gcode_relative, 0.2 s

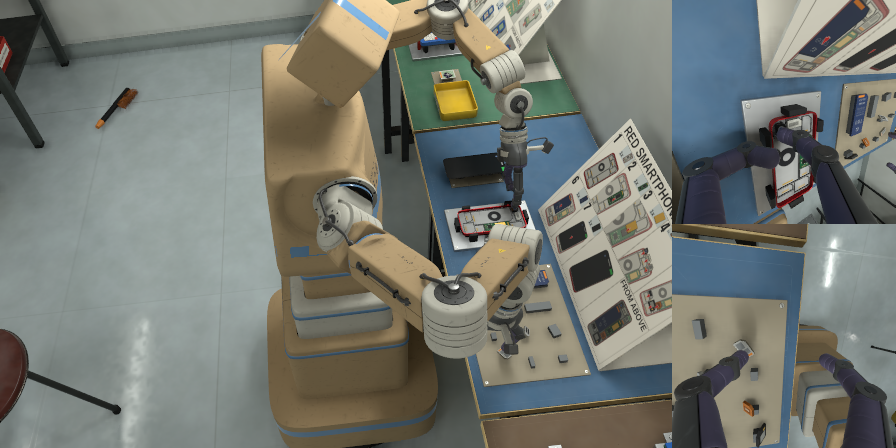R 271 -396 44, -16 0 -99, -99 0 16, 80, tips 0 -49 146, 0 48 147. L 431 -39 47, 0 -47 -88, 0 -88 47, 0, tips 0 0 146, 0 -11 109. Base. Camera 24 -1007 1201, -1 64 -77, 99 -9 -9

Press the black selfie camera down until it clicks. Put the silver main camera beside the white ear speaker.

T1 G91 G1 X-0.1 Y-1.0 Z-9.5 A0.0 B0.0 C0.0 S80.1
T2 G91 G1 X-0.7 Y0.4 Z-6.7
